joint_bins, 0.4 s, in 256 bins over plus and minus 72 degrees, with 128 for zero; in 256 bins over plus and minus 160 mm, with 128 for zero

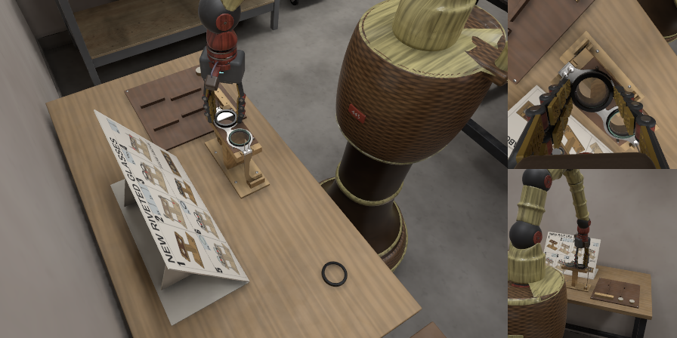R joints 16 18 36 96 0 28 118, 531 -144 164, 1 0 -100, -72 70 -1, 58. Torso joints 416. Base. Camera 860 465 858, -34 -49 -80, -83 56 1

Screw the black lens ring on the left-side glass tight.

128 128 128 128 128 128 128 141 128 128 128 128
